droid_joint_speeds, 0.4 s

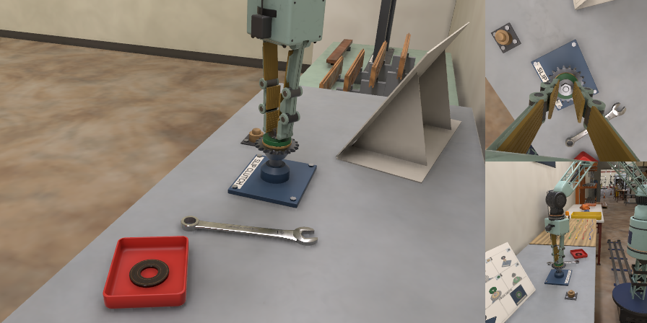R joints -46 54 80 0 46 -9, 676 660 129, 0 0 -100, 82 -58 0, 29. Torso joints 229. Camera 874 -124 457, -29 84 -46, 94 33 2

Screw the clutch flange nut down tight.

[0.00, 0.00, 0.00, 0.01, 0.00, -1.52, 0.83, 0.000]
